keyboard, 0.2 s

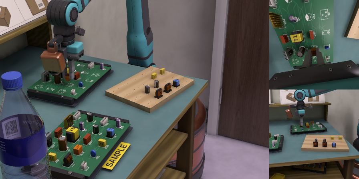R -240 674 1397, 0 100 0, 95 0 -32, 15. Camera 1582, -1 46 89, 100 2 0

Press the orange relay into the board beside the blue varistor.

> x15
